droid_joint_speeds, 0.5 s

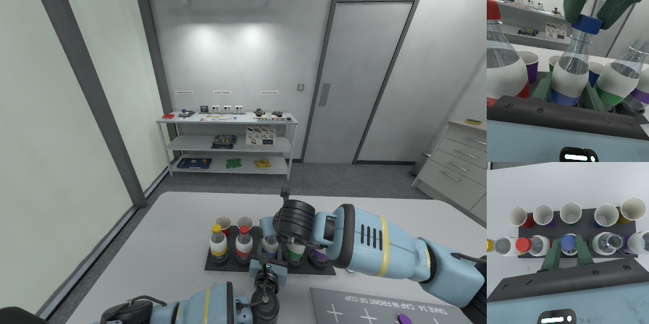R joints 96 18 -86 100 -135 75 62, 545 17 193, 53 21 -82, 39 -92 1, 29. L joints 52 13 -73 90 -47 -71 -93, 551 21 92, 98 3 -18, 3 -100 -2, 53. Torso joints 455. Base. Camera 172 22 646, 84 22 -49, 25 -97 0

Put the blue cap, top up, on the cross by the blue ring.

[0.04, 0.20, 0.05, -0.28, 1.06, -0.58, -2.03, 1.00, 0.00, 0.00, 0.00, 0.00, 0.00, 0.00, 0.00, 0.56, 0.000, 0.000, 0.000, 0.000]
